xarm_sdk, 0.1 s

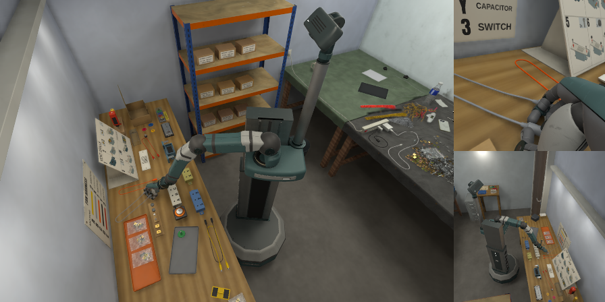R 138 -694 -3, 45 -28 -85, -52 -85 0, 0, tips 18 37 105, 18 60 107, 7 44 66. Base. Camera 866 -132 1311, -66 -6 -75, -9 100 0
arm.set_servo_cartesian([137.8, -694.0, -3.1, 180.0, -32.1, -31.6])
arm.set_gripper_position(3)
arm.move_thumb(17.8, 36.6, 104.8)
arm.move_index(18.2, 60.2, 106.5)
arm.move_middle(6.6, 43.7, 65.7)
base.move(0.0, 0.0, 0.0)

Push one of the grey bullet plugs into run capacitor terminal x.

arm.set_servo_cartesian([138.3, -694.0, -3.8, 180.0, -32.1, -31.7])
arm.set_gripper_position(5)
arm.move_thumb(17.8, 36.1, 104.6)
arm.move_index(18.0, 59.8, 106.7)
arm.move_middle(6.6, 43.6, 66.8)
base.move(-0.1, 0.0, 0.0)
